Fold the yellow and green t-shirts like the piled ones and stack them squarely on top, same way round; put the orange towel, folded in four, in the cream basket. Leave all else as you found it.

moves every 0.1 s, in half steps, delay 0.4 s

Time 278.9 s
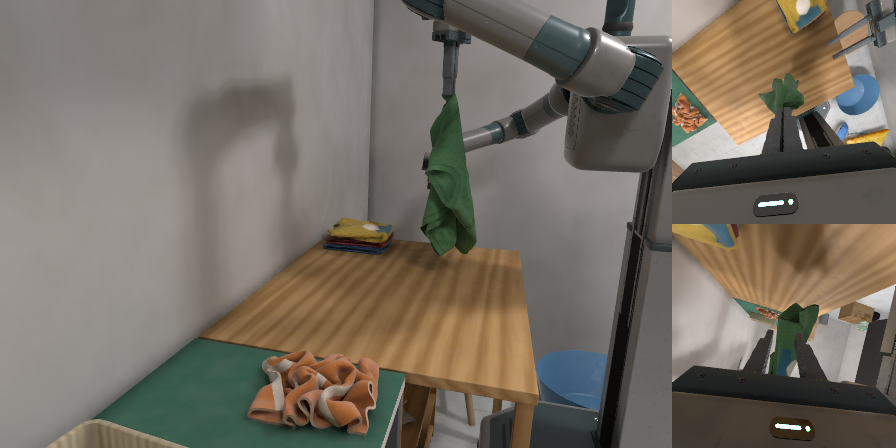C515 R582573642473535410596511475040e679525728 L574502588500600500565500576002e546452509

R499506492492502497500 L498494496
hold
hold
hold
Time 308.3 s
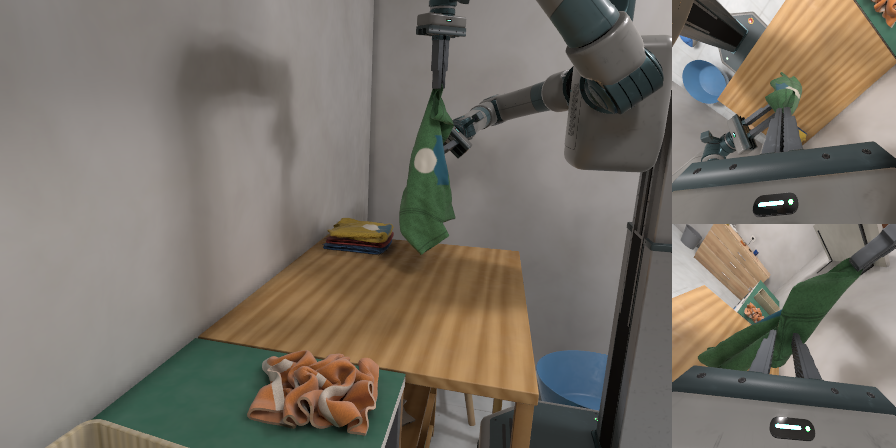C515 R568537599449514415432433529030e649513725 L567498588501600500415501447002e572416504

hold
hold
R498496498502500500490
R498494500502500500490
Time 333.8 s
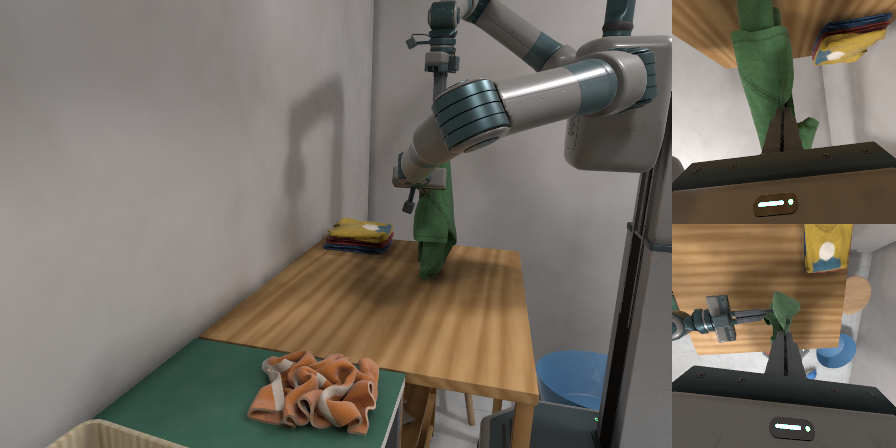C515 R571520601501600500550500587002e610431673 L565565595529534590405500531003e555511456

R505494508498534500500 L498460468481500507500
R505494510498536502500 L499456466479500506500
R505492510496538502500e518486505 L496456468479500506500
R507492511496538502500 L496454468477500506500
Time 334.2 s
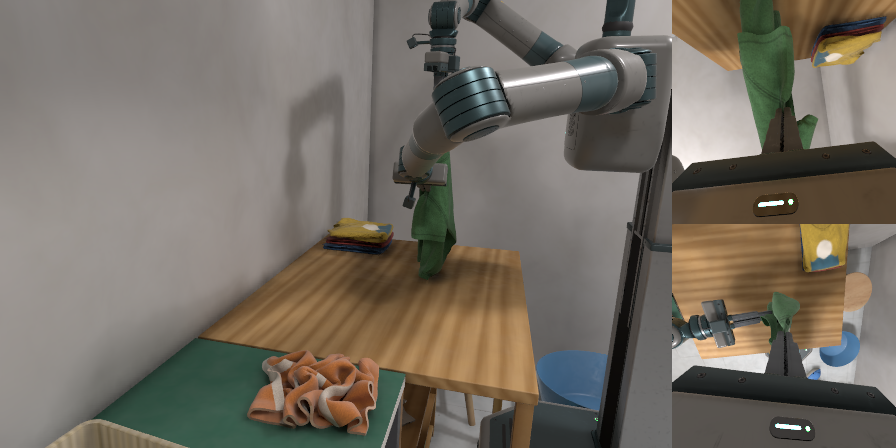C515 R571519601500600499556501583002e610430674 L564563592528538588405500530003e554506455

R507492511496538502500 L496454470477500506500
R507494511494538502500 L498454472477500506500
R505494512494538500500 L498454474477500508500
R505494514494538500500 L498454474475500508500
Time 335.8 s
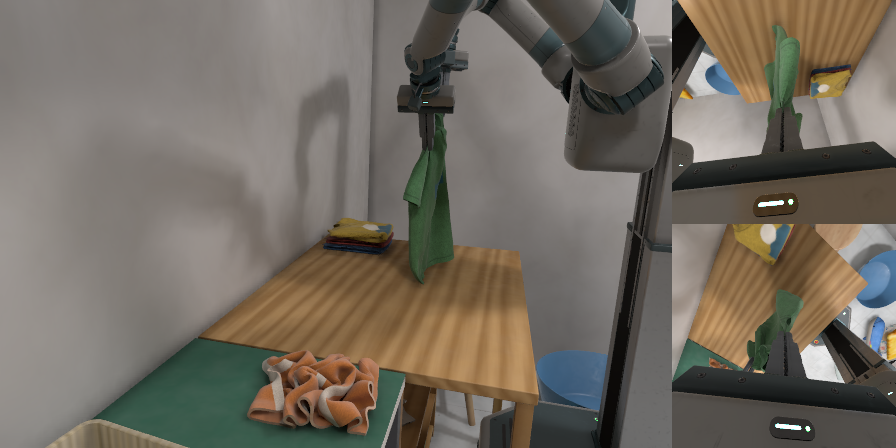C515 R573516608496599489599505514002e624423680 L560534575518580557405500530003e566440463

R502494522486536497500 L499446486467500510500e509464537
R504494522488534497500 L499448488467500510500e505468540
R504494520488530497500 L499454490471500510500e503474540
R503494516492524497500 L500462494477500508500e501480534
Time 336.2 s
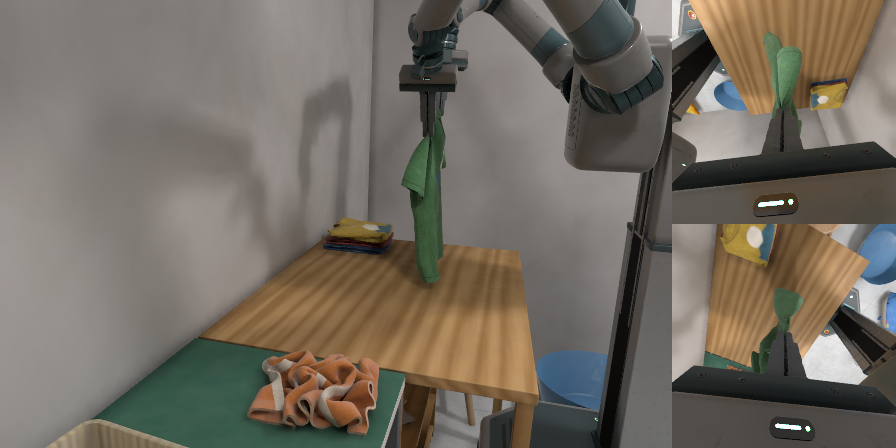C515 R573515611494599484600505493002e628422684 L559526572513589543405500530003e570432467

R501496510494516498500 L500476496486500505500
hold
hold
L502498498
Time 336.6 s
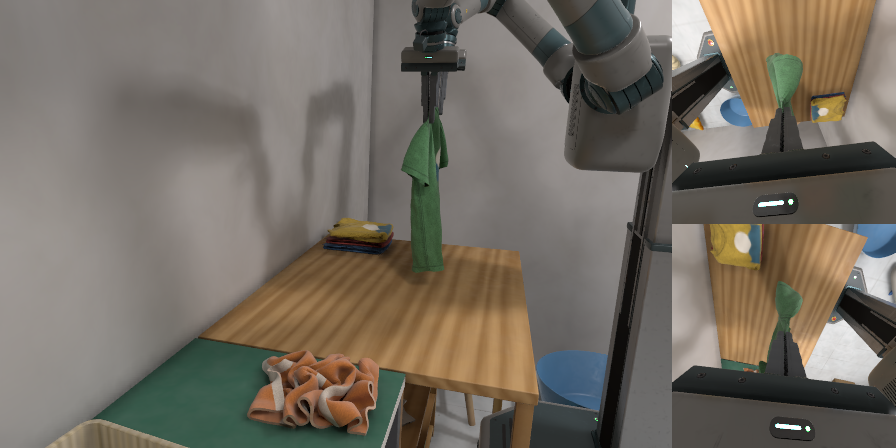C515 R573515615493597478597502475002e633423689 L559518570508596527405500530003e572426472

hold
R504498498
hold
hold
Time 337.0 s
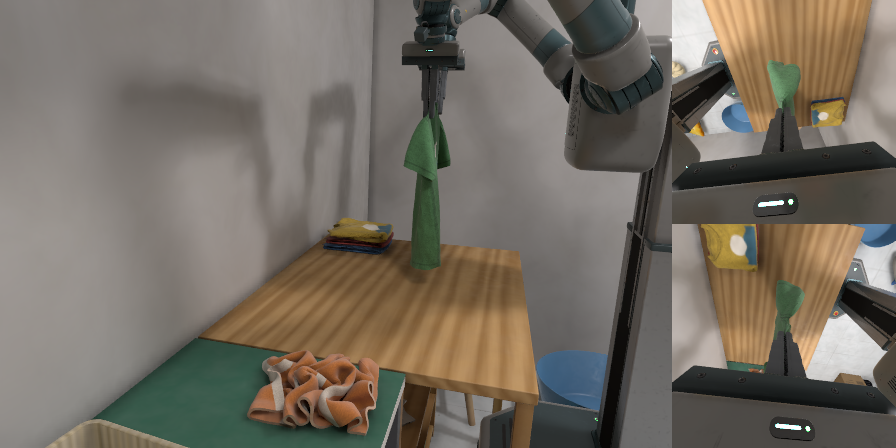C515 R573515616493597477595500470002e634423690 L558516570507597522405500530003e572424475

hold
hold
hold
R502498498 L502500498
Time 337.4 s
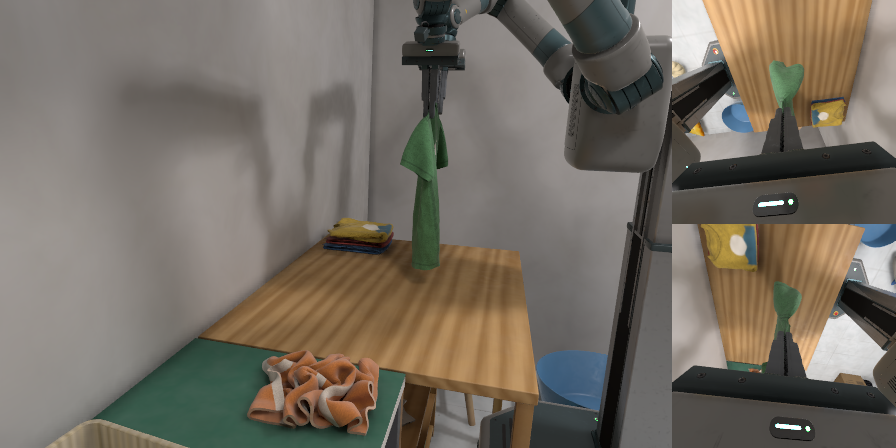C515 R573514616493597477595500470002e634423690 L559516570507597523405500530003e572424475

L500500496
hold
hold
hold
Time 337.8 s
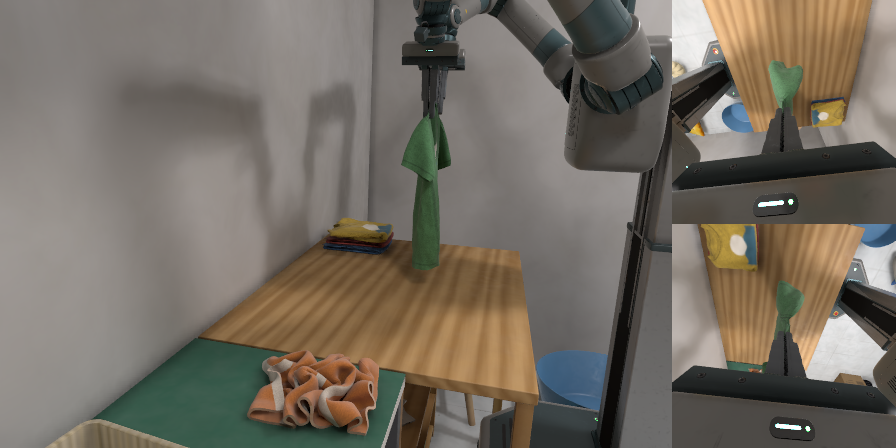C515 R573514616493597477595500470002e634423690 L559516570507597523405500530003e572424475

hold
hold
hold
hold
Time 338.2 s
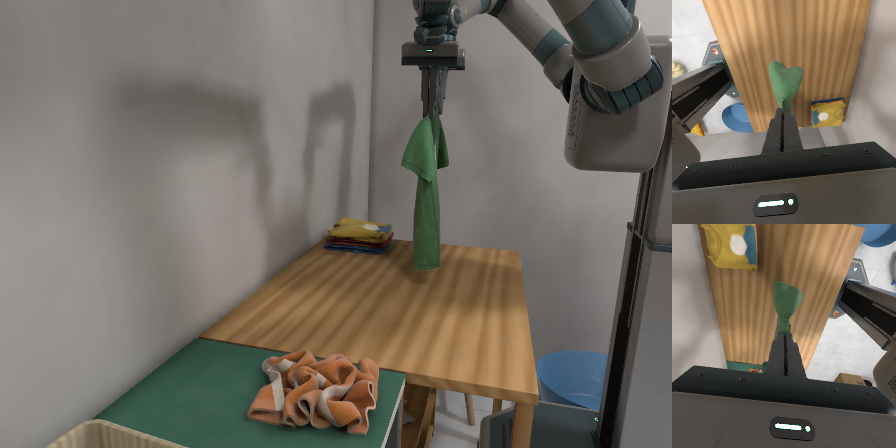C515 R573514615493597477595500470002e634423690 L558516569507597523405500530003e572425475

hold
hold
hold
hold
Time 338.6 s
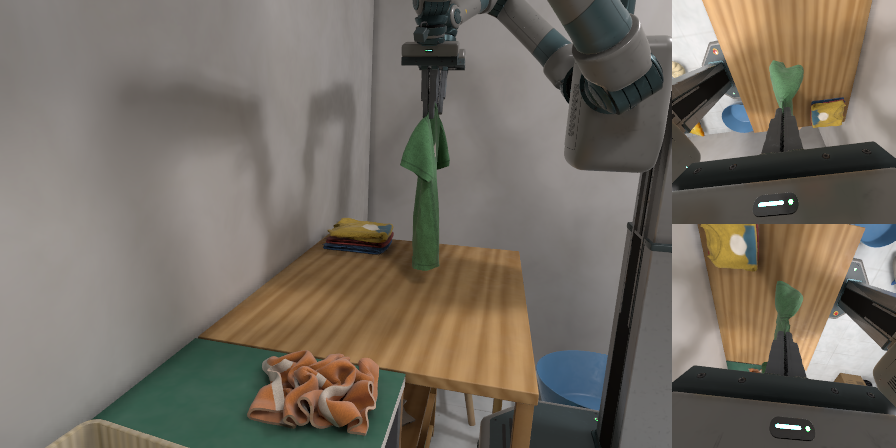C515 R573514616493597477595500470002e634423690 L558516569507597523405500530003e572425475

hold
hold
hold
hold
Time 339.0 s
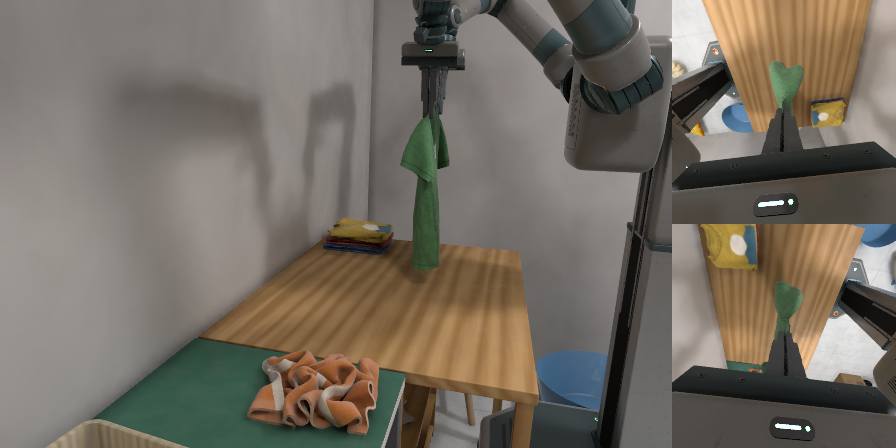C515 R573514615493597477595500470002e634423690 L558516569507597523405500530003e572425475

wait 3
B500505500
B499515500
B498528499
R499498488 B497541499
B496551500
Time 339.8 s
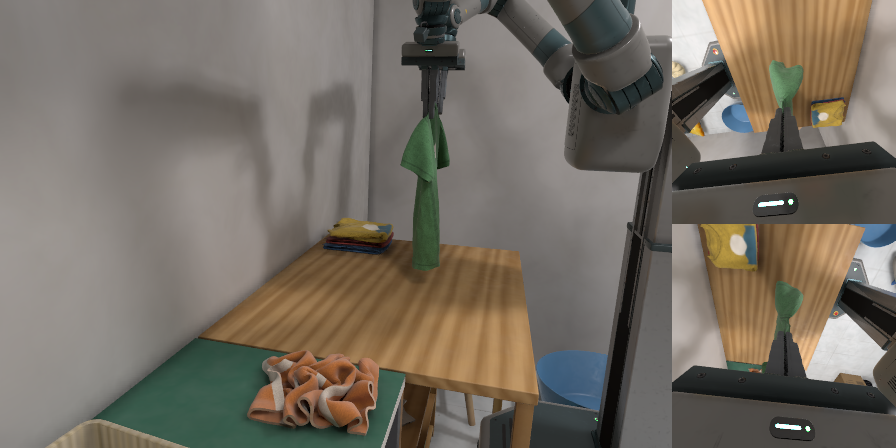C515 R573514616493597477595500470002e634423690 L558516569507597523405500530003e572425475

B496559500
B496563500
B495565499
B495564500
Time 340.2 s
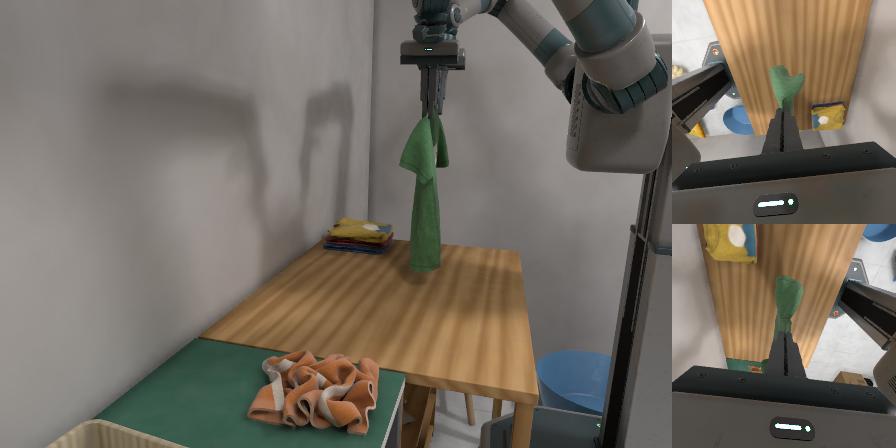C515 R571515607492597476595500470002e631423680 L556516561507597522405500530003e569425464

B496561500
B497554500
B497545500
B497535500
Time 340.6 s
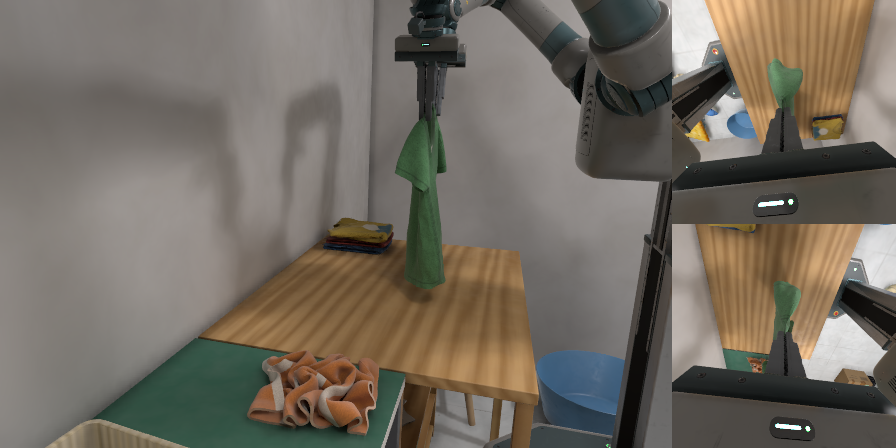C515 R564515580493597477595500470002e626423655 L549516533507597523405500530003e563425439

B498522500
B499509500
hold
hold
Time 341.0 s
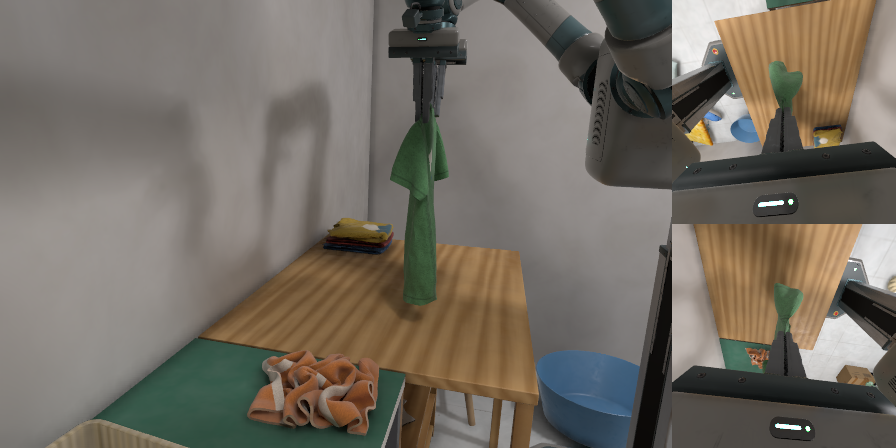C515 R559514556493597477595500470002e620423632 L544516510507597523405500530003e557425417

hold
hold
hold
hold
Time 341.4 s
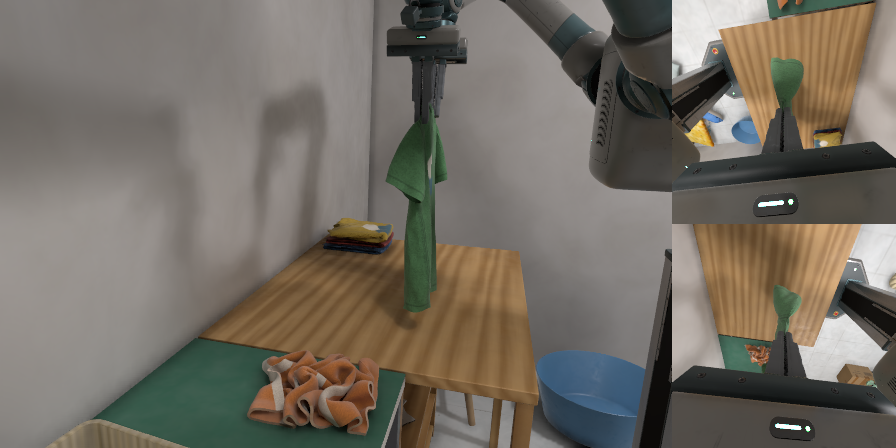C515 R558514552492597477595500470002e619423627 L543516505507597523405500530003e556424411

hold
hold
hold
hold
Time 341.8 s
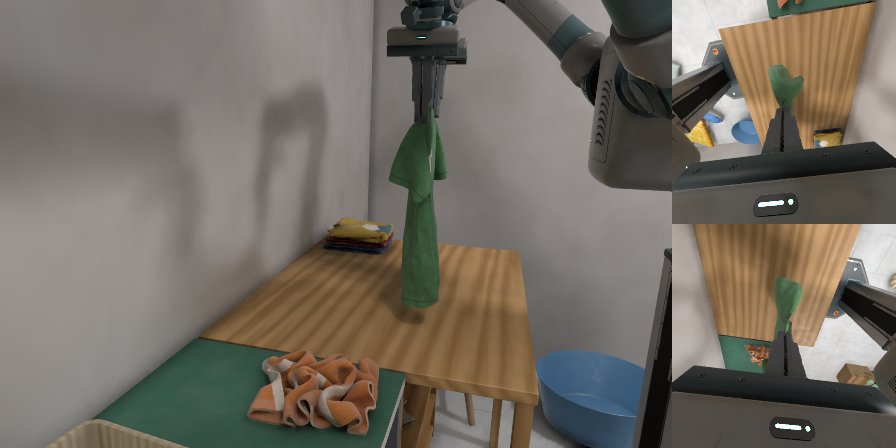C515 R558515552492597477595500470002e619423626 L543516506507597523405500530003e556425411

hold
hold
hold
hold
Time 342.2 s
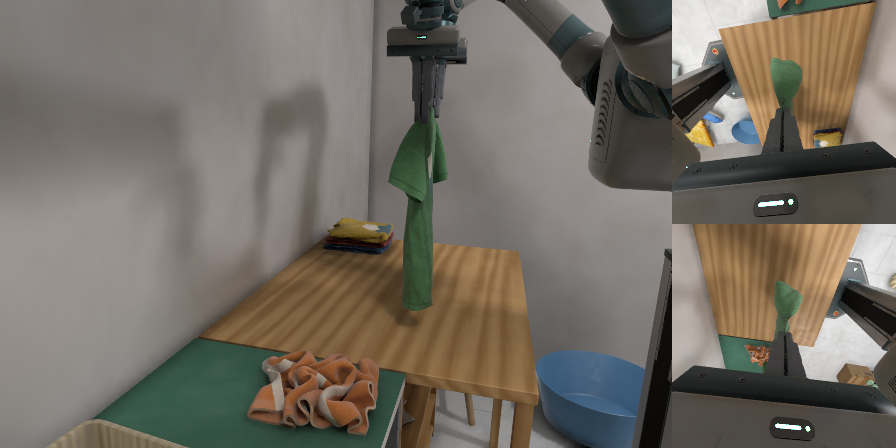C515 R558515552492597477595500470002e619423626 L543516506507597522405500530003e556425411

hold
hold
hold
hold
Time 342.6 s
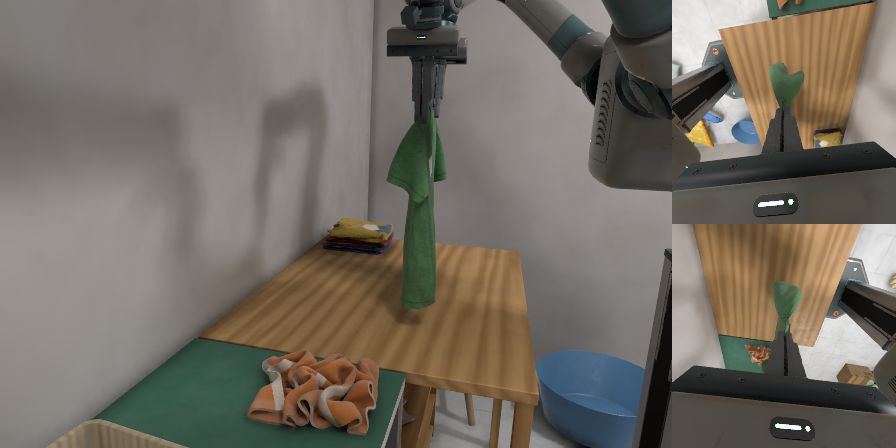C515 R558515552492597477595500470002e619423626 L543516506507597523405500530003e556425411

hold
hold
hold
hold
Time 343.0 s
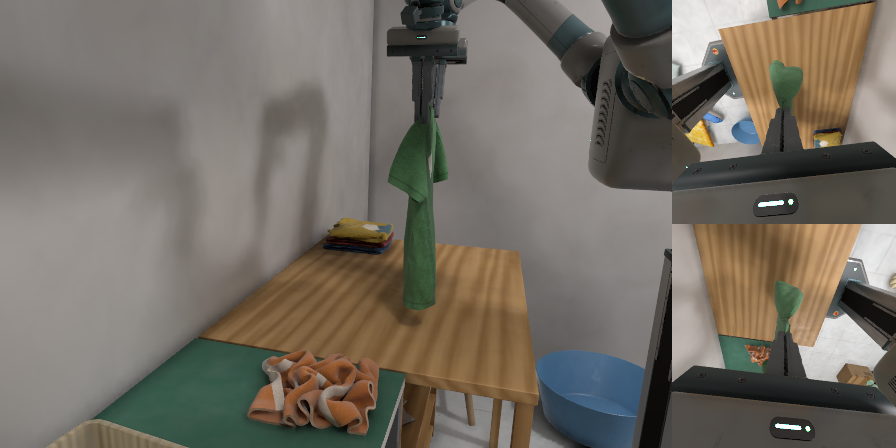C515 R558515552492597477595500470002e619423626 L543516506507597523405500530003e556425411

hold
hold
hold
hold
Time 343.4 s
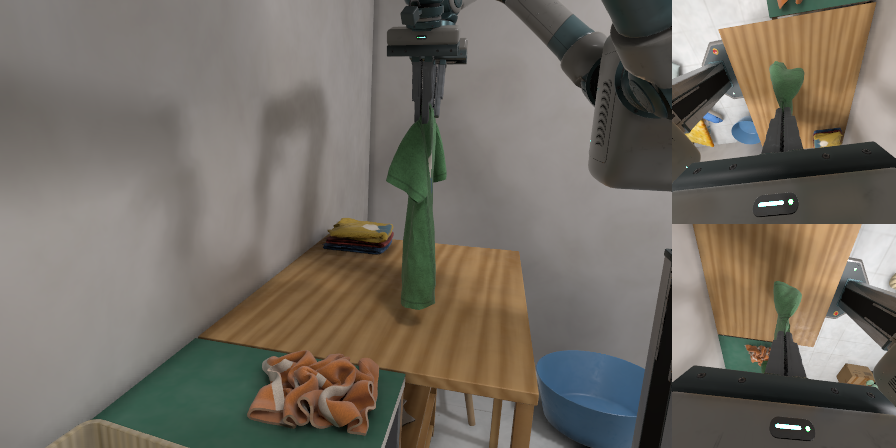C515 R558515552492597477595500470002e619423626 L543516506507597523405500530003e556425411

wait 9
R491496507 L490496505e484516503
R477496516502500502500 L475494514502500502500e473528506
R456494529502500504500 L454492525502500504500e467528516
R439494537502502506500 L437490533504498506500
R426492545501502508500 L427488539503498508500
R424492548503502508500 L423488540503498508500
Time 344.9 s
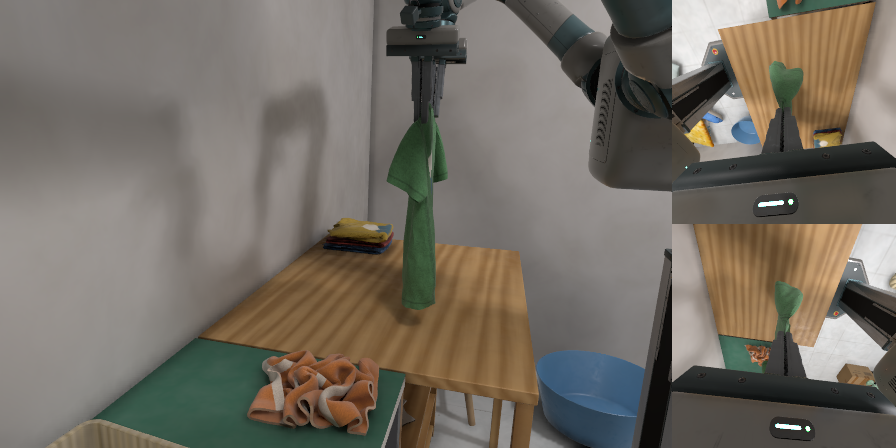C515 R557514552492597477595500470002e619423626 L542516506507597523405500530003e556425411

R422492546503502510500 L423488540503500510500
R422492546503502510500e474518498 L421490540503500510500e478510546
R420494544503502510500e472518494 L419490538503500510500
R421494542503502510500e471518492 L419490538503498510500
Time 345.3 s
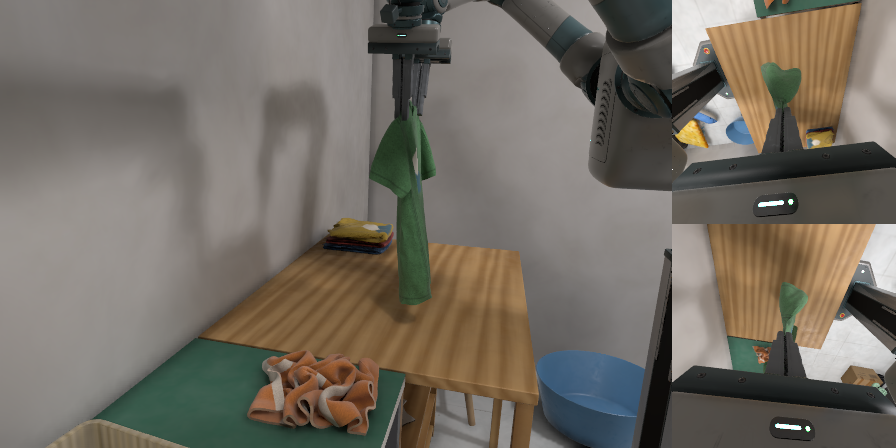C515 R547514558489597478595503469002e617426628 L532514511504597524405497530003e551429414

R419496540503500510500e467522491 L417492536503498510500
R417496538503502510500 L417492536503498512500
R417496538503502510500 L415494534505498512500
R415496534505502510500 L415494532505498512500
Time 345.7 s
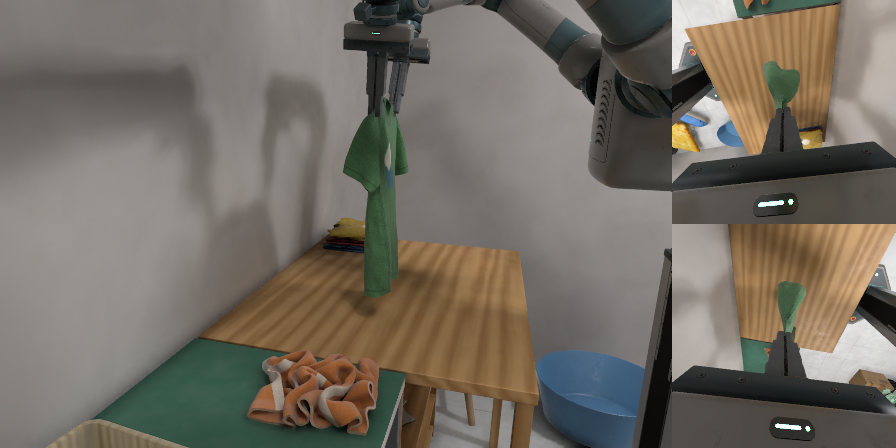C515 R534513566485597479595508469002e613429628 L519513518500597525405492530003e548430421

R415496532505502512500 L414496530505498510500
R415498530505502512500 L414496528503498510500
R414498528503502512500e456524479 L414498528503498512500e476524548
R414498528503502512500 L414498528505498512500e478522548
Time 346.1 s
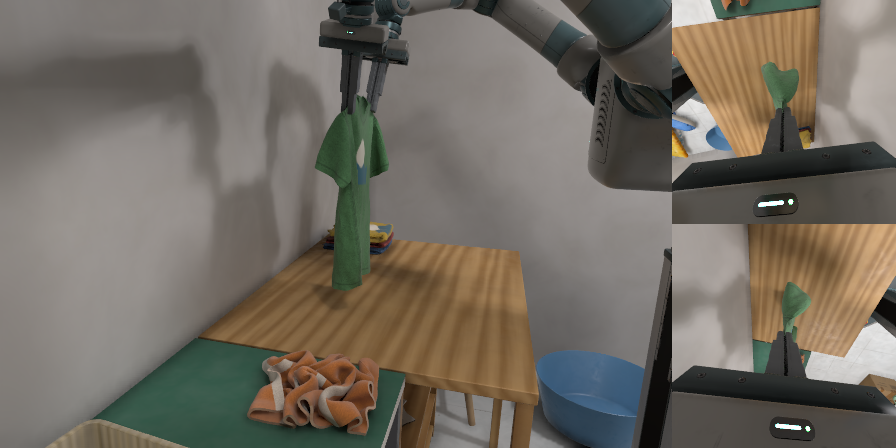C515 R520512572480596481594513468002e608432627 L505512524494596527405486529003e544432427

R414498528503502512500 L414500528505498512500
R414500528505502512500 L414500528505498512500
R412500527505502512500 L414500528505498514500
R412502527505502512500 L412500527505498514500
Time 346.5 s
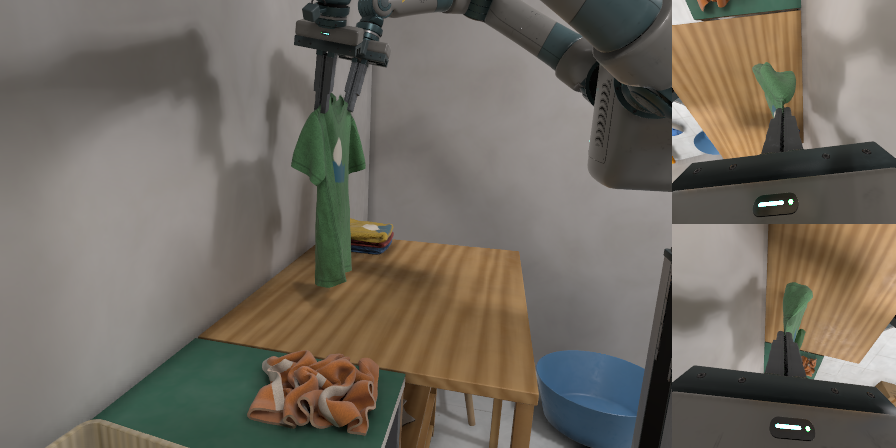C515 R506512577474595483593519468002e602436624 L491512528489595528406481528003e540436434

R414502530503502514500 L412502527503498514500
R416502528503502514500 L416502528503498512500
R428502525503502512500 L428502525503498512500
R444500520503500510500 L444500520503498510500
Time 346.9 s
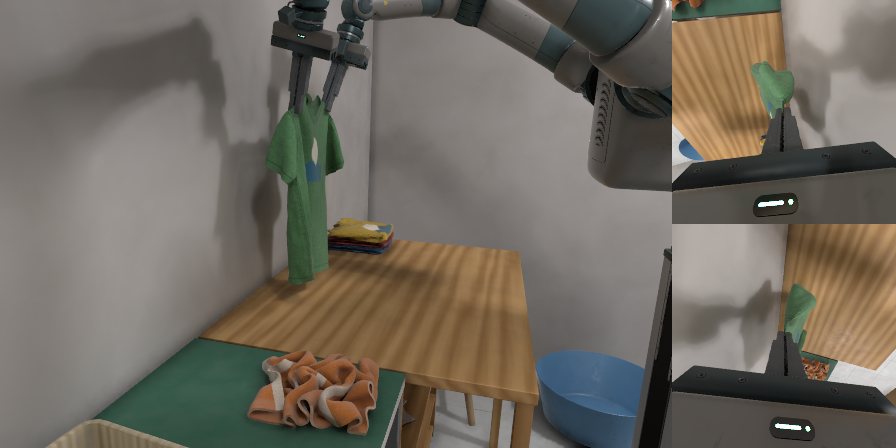C515 R492512581469594485591525468002e595440620 L477512533483594531407475526003e537440441

R467498510 L465498509
R486496505
hold
hold
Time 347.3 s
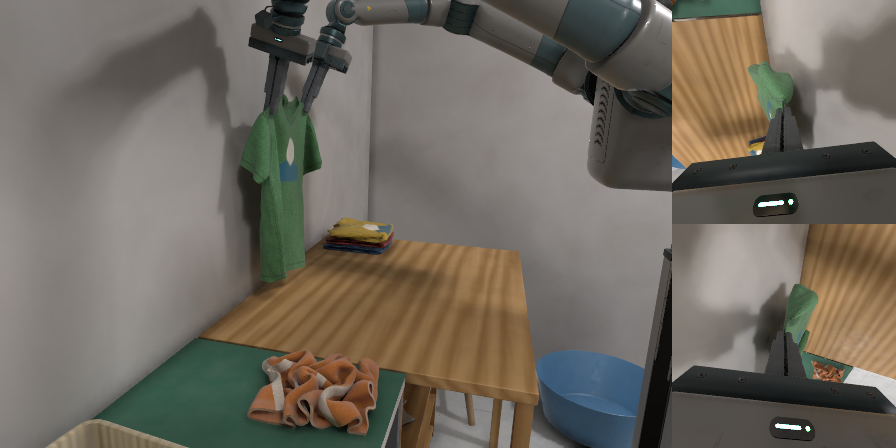C515 R478513586463592487589531467002e588446616 L463513537477592532408469525003e534446449

hold
hold
hold
R502498498
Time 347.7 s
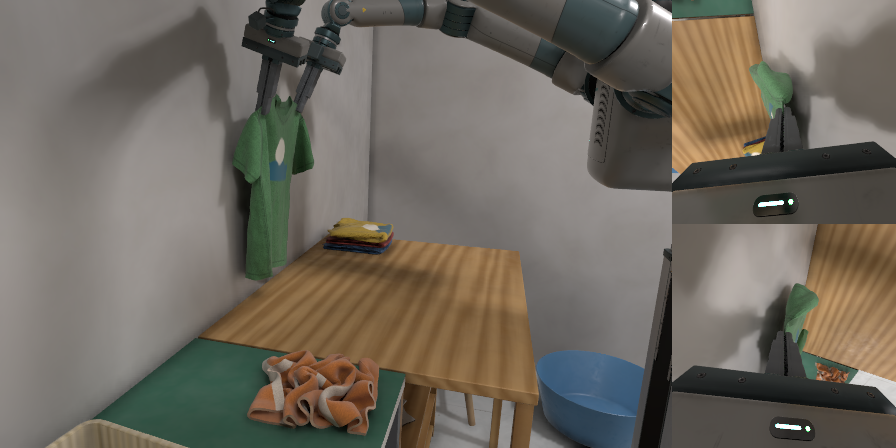C515 R475513587461591487589533468002e585448615 L460513538475591533409467524003e533448451

R502498496
hold
hold
L502498496
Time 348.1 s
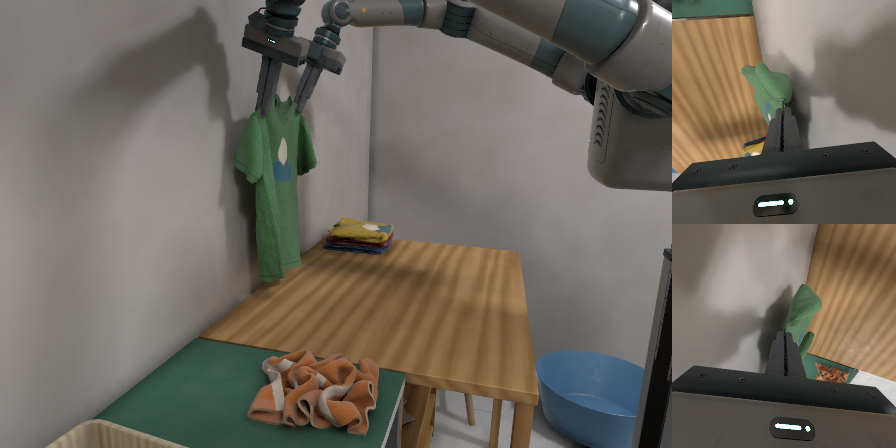C515 R475513587461591487588534468002e585448615 L459513538475591532409467524003e533448451

hold
hold
hold
hold
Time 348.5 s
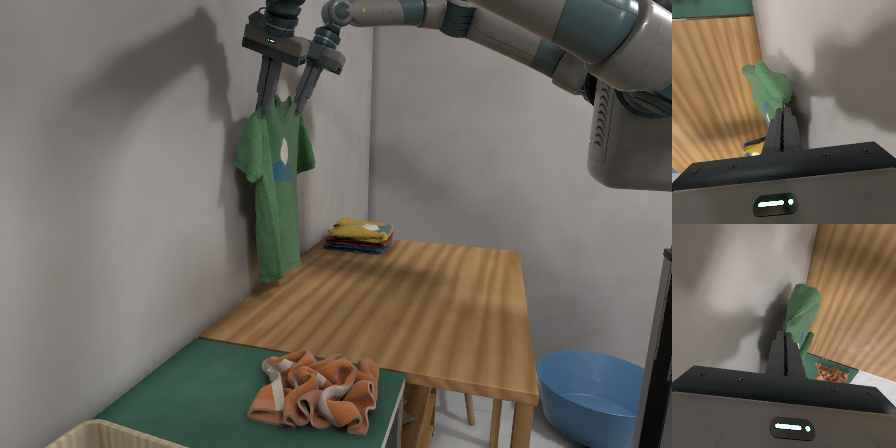C515 R475513586461591487588534468002e585448614 L460513538475591533409466524003e533448451

hold
R508512497e494504496 L508512499
R512530495 L512532495
R523558492 L521558492e493514487
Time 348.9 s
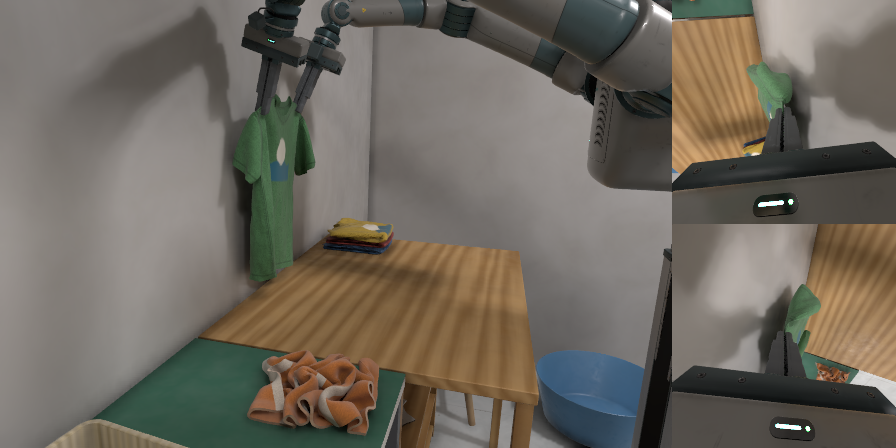C515 R475513586461591487588534468002e585448614 L459513538475591533409466524003e533448451

R529578490 L529578488e492518479
R537590489502502500500 L535590489502502502500e492518477
R541594487 L541594485e490522477
R545594485e504534528 L545594483e488530475
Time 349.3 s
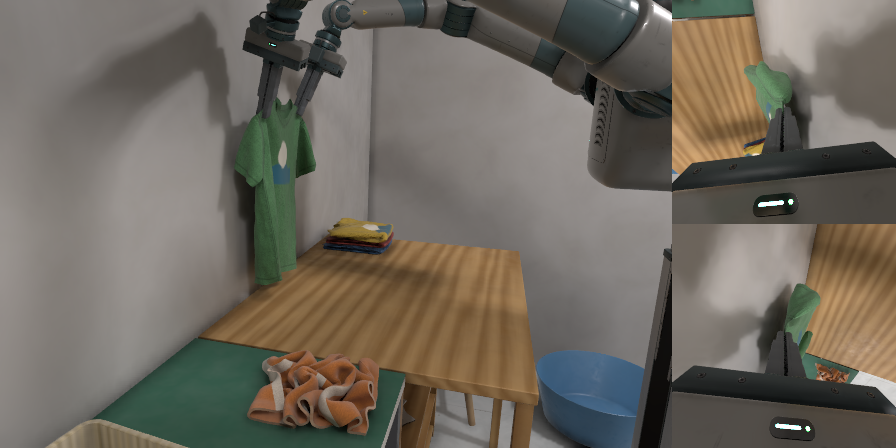C515 R476516586461591487588534468002e586448615 L460516538475591532409466524003e533448450

R550592482e504540532 L549592484e484542471
R554590482e505544537 L554590482e484542473
R558588480e505546537 L558588482e484544471
R562584481e507546537 L562584481e486544471
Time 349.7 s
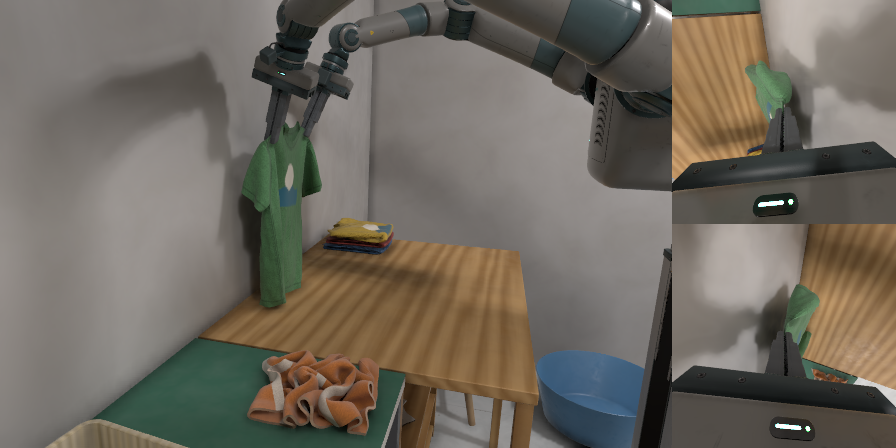C515 R481531584460591488588534467002e587449618 L465531536474591533409465525003e532450446

R566580479e509552539 L566582479e484550467
R568578477 L570578479e484554467
R570576477498500500500e508550533 L570576477500500498500e486548471
R572576475e508554533 L572576477e486556471
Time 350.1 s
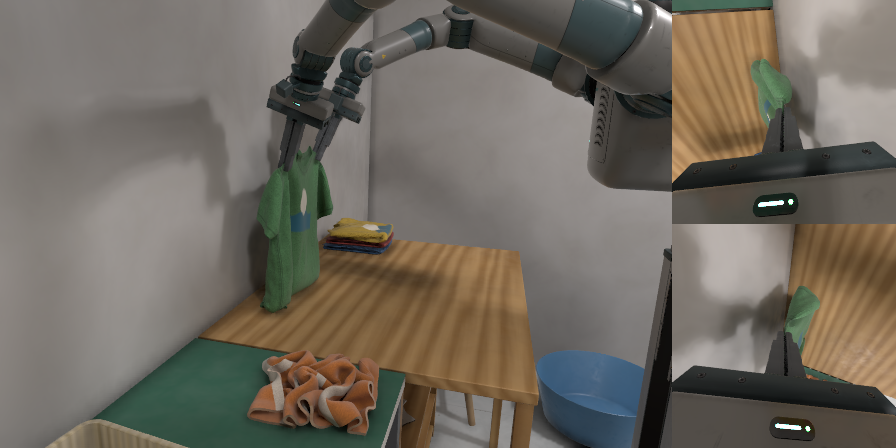C515 R489545582460591489588534467002e589455624 L473545533474591533410465525003e530454440

R572576477 L572576477e488554473
R572576475e504552524 L572576477e490552477
R572574475e508560529 L572574477
R574574474500498498500e506566527 L574574476e491550483
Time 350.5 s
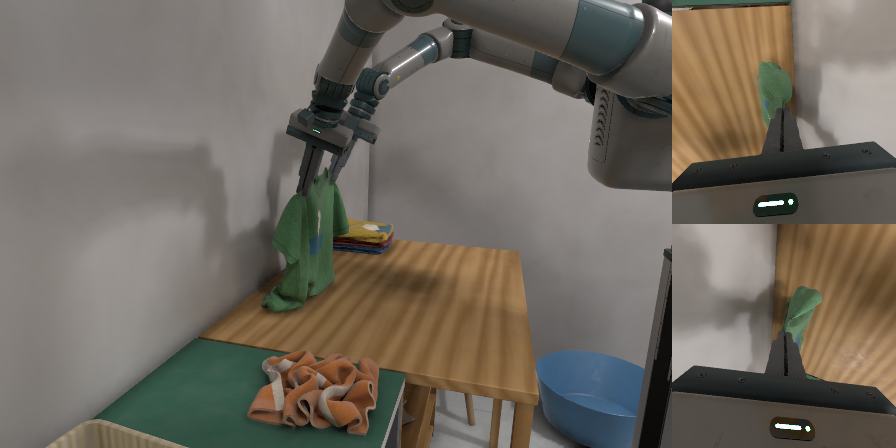C515 R499558578460591489588534467002e590461629 L484558530474591533409466525003e528461434

R576572476e504564522 L576572476500500498500e490570477
R576572476e503556516 L576572476e490574475
R576570476498500498500e503554514 L578570476498500498500
R578570476e501552510 L578570474498500498500
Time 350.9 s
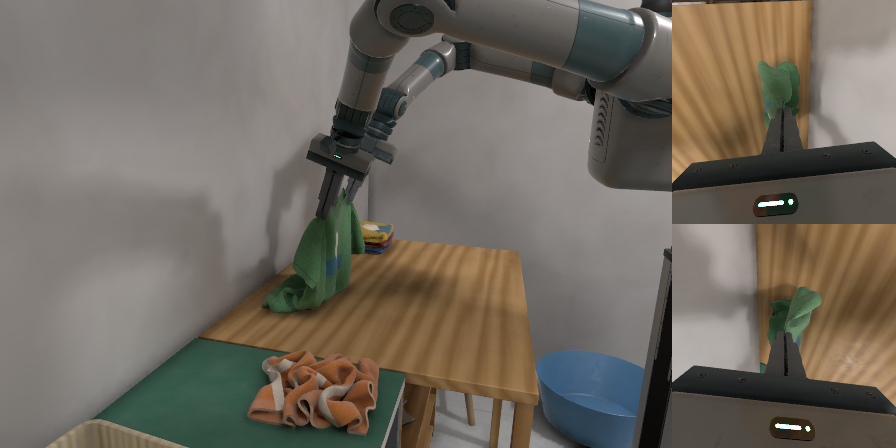C515 R510571575460591488588534467002e592469634 L495571526475591533409466525003e527468430

R580570476498500496500 L578568476
R580568474 L580568476498500496500
R580568474498500496500 L580568474
R580568472498500496500 L580568474498500496500
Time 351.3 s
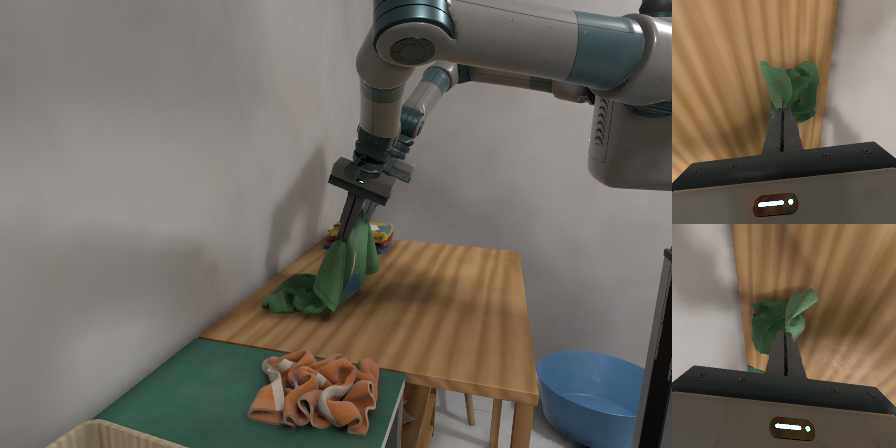C515 R522583571461591488589533467002e593478638 L507583522476591533409467525003e526478426

R580566474498500496500e504562506 L580566474498502496500e501562492
R582566472498498494500e502562502 L582566474498502494500e502562498
R584564472498498494500e506564504 L584564474498502494500e502558494
R584564472498498494500e517584507 L584564472498500494500e504568494
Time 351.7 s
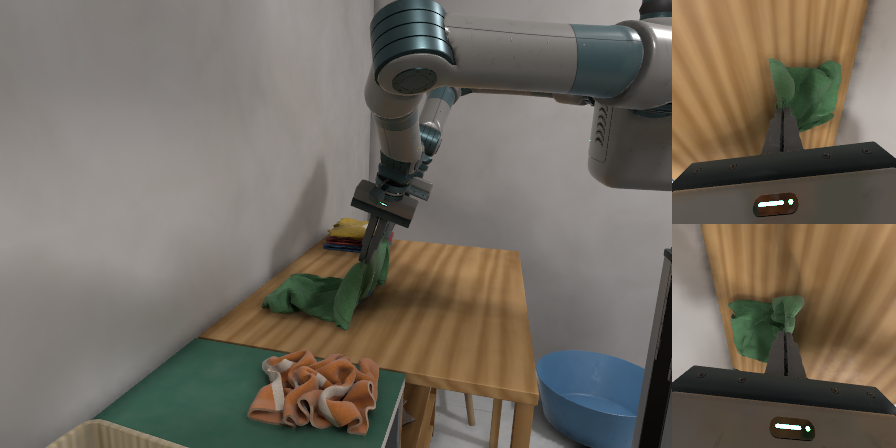C515 R535594567463592487589531467002e594487640 L519594519477592532408469525003e525488424

R586562472498500494500e523592510 L586562472498500494500e511582485
R584562472498500496500e524592506 L586562472e518596477
R584558472e522584502 L586560472
R586558472e526586500 L585558470
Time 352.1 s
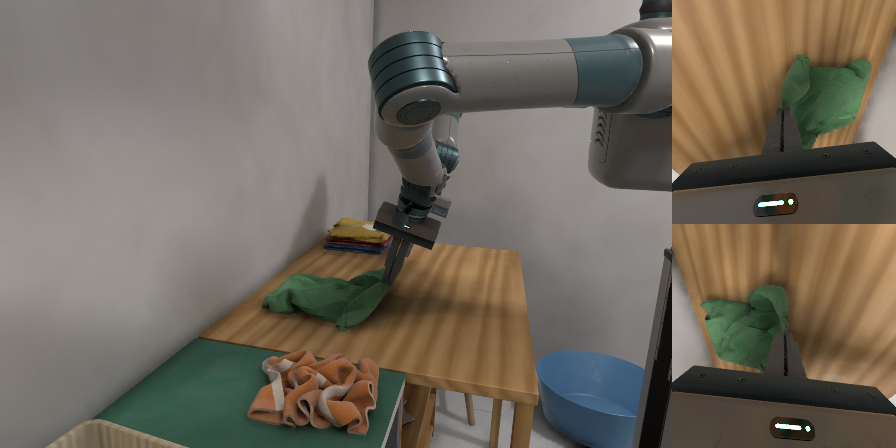C515 R547605563466593486590528468002e595497641 L532605514481593531408472526003e526498423

R584554472e538596501 L584554472
R574546476e538588501 L574546476e527580484
R560536480e530568498 L560536482e530576478
R537522489 L537522489e524554480
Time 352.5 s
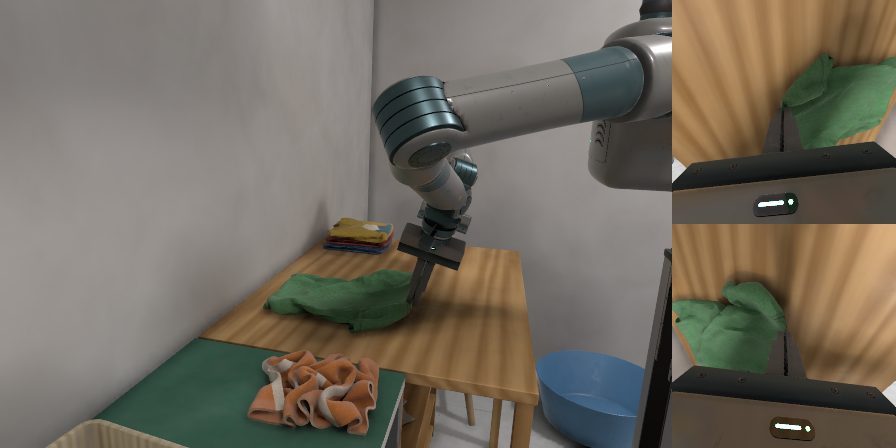C515 R561615559468594485591526468002e598512642 L546615510483594531407474526003e528512420

R521510494 L519510493
hold
hold
hold
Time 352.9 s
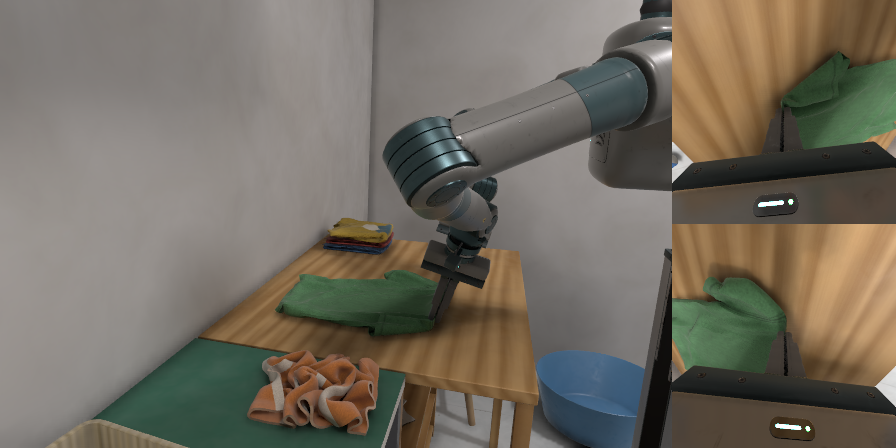C515 R572622555468594485591526468002e604526642 L557622507483594531407474526003e532525417

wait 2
R510504497500500500526 L512504497500500500525
R520510496 L523508494
R531510492498498496500 L531508490498500496500
R535504491498498494500 L535504489496502494500
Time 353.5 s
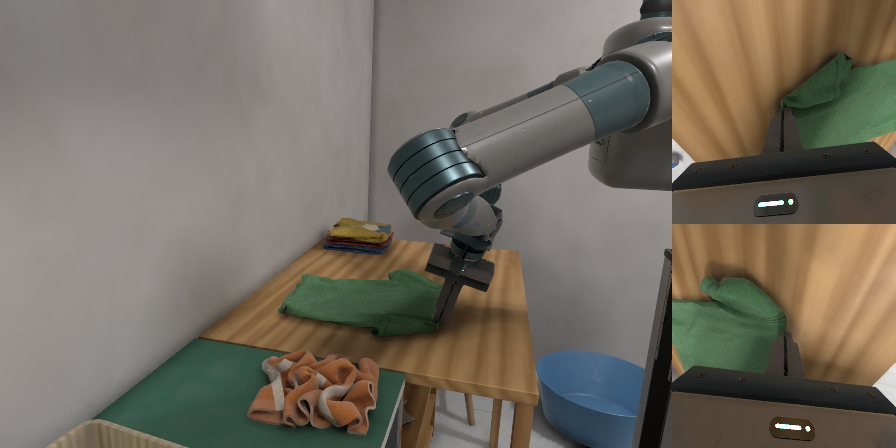C515 R574623555468594485591526467002e605528642 L558623506483594531407474526003e534529415

R537496489497498490500 L537496489495502490500
R539492487495498488500 L539492489495502486500
R535486489495498486500e490478503 L535484489495502486500
R531480490495498486500 L531480490495502486500
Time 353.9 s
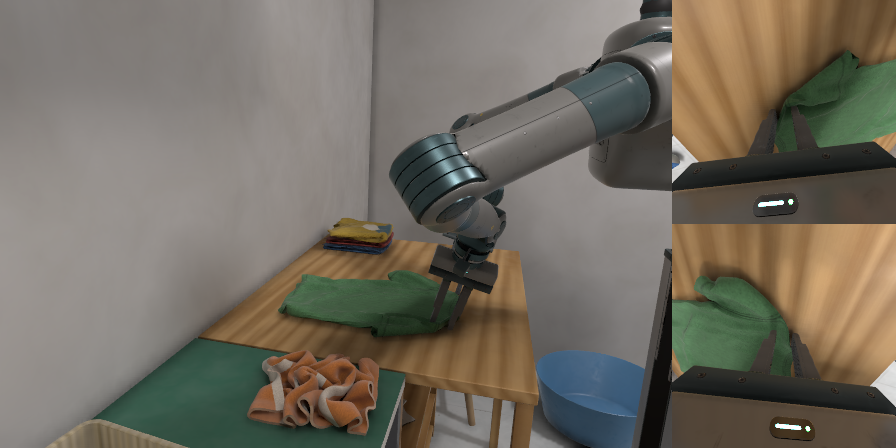C515 R576625554469594485591525468028e606530642 L561625505483594531407475526028e534531415

R521482492 L523482494
R512488495
hold
R502498500500500498500
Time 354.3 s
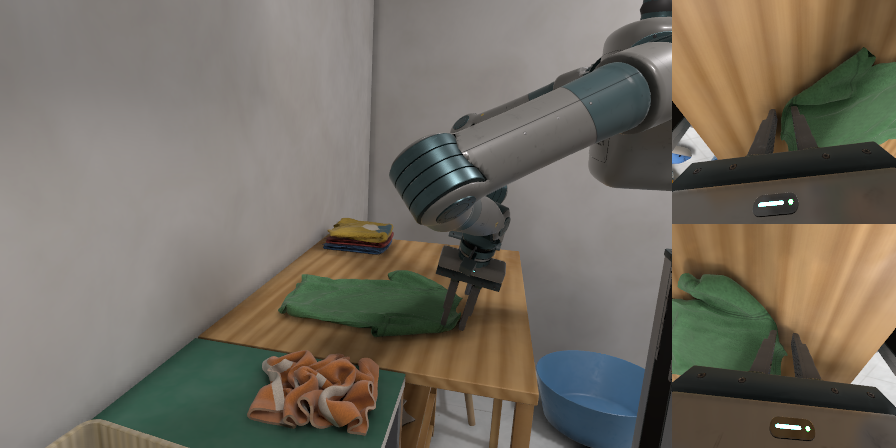C515 R582624552475595483593519468028e606529643 L566624504490595528406482528028e534530415

hold
hold
hold
hold
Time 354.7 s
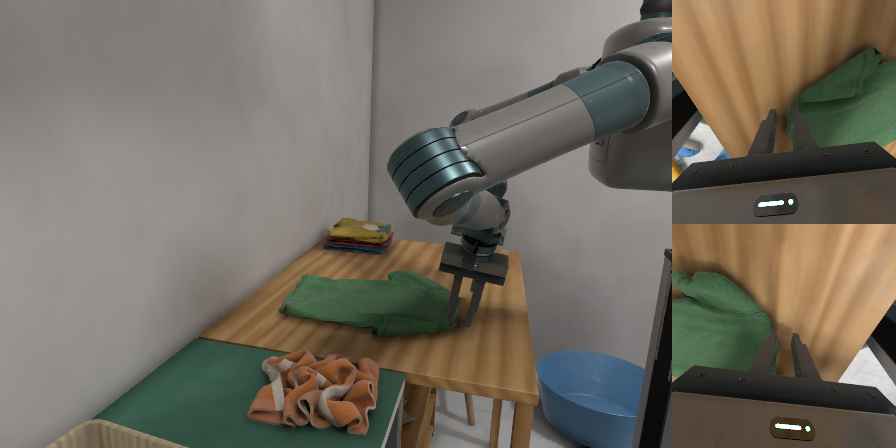C515 R584622551479596481594514468028e605527643 L569622503494596527405486529028e533528416

hold
L500500500
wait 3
R500480502502494500510 L500482500498506500516e489476511
R497460508506488498500 L498464502496512502500e480456521
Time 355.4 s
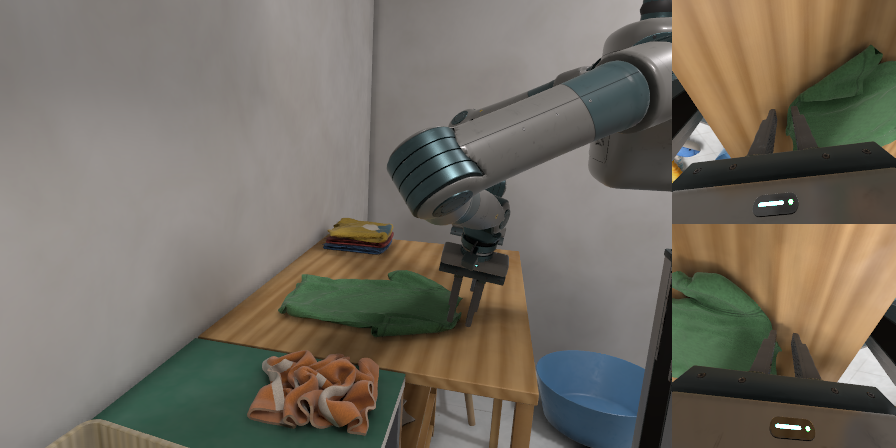C515 R584622552480596481594514468028e605526643 L569622503494596527405486529028e533528416

R491430513510478499500 L494436506492522503500
R484410521514470497500 L491418509488530505500
R476396524516464495500e454368495 L489406513483536507500
R468392530518460495500e458356493 L489404517483538507500
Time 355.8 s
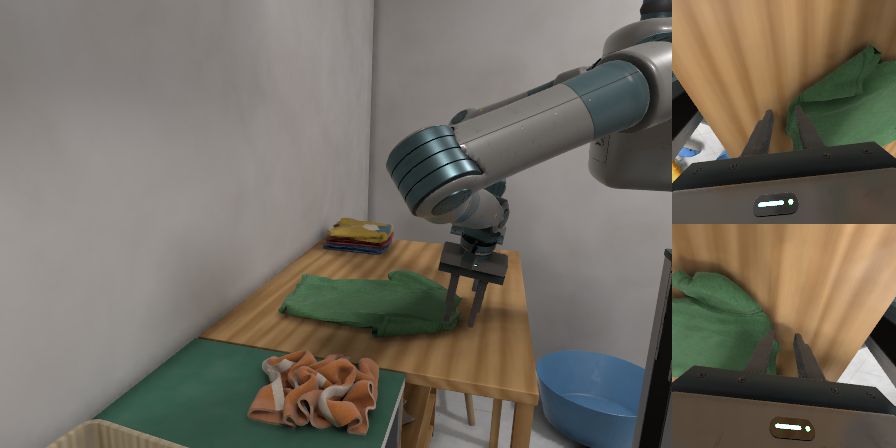C515 R584621552480596481594514470038e605526643 L568621503494596527406486530044e533528416

R462398531516458497500e469358492 L487410519483540507500
R457408535514458497500 L486418523486542505500
R447416538512458499500 L484426529486542505500e483394567
R435424541512458499500 L483432537488542505500
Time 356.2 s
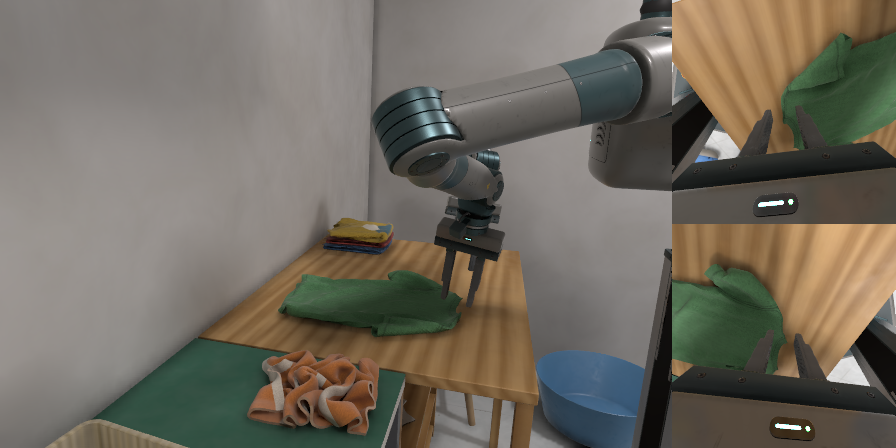C515 R581607555484598486598514487038e599512643 L567608505495598521412486546044e528515422

R424430544510458501500 L481438543488542505500
R416436548510458501500 L480444547488540503500
R410440547508458501500 L480450551488538503500
R406444549508458501500 L480454553490538503500
